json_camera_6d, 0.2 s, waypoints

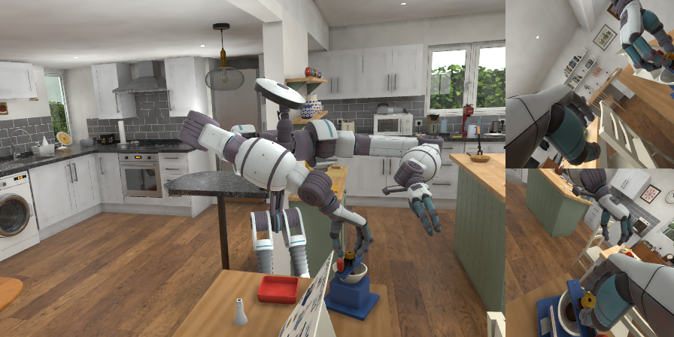R 307 261 1159, 5 98 20, 99 -8 14, 36, tips 22 30 153, 34 87 154, 9 86 154. L 575 194 1177, 22 90 -37, 31 30 90, 45, tips 21 -25 153, 33 -91 154, 9 -90 154. Base. Camera 691, -5 -98 -20
{"right": {"position": [0.307, 0.261, 1.159], "rotation": [-0.153, -0.186, 0.971, 0.987, -0.083, 0.139], "gripper": 0.036, "thumb": [0.022, 0.030, 0.153], "index": [0.034, 0.087, 0.154], "middle": [0.009, 0.086, 0.154]}, "left": {"position": [0.575, 0.194, 1.177], "rotation": [-0.925, 0.315, 0.210, 0.306, 0.296, 0.905], "gripper": 0.045, "thumb": [0.021, -0.025, 0.153], "index": [0.033, -0.091, 0.154], "middle": [0.009, -0.090, 0.154]}, "base": [0.000, 0.000, 0.000]}

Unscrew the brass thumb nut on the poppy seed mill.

{"right": {"position": [0.308, 0.262, 1.159], "rotation": [-0.162, -0.186, 0.969, 0.985, -0.084, 0.148], "gripper": 0.018, "thumb": [0.022, 0.040, 0.153], "index": [0.034, 0.077, 0.154], "middle": [0.009, 0.076, 0.154]}, "left": {"position": [0.575, 0.194, 1.177], "rotation": [-0.926, 0.315, 0.210, 0.306, 0.296, 0.905], "gripper": 0.046, "thumb": [0.021, -0.025, 0.153], "index": [0.034, -0.091, 0.154], "middle": [0.009, -0.090, 0.154]}, "base": [0.000, 0.000, 0.000]}
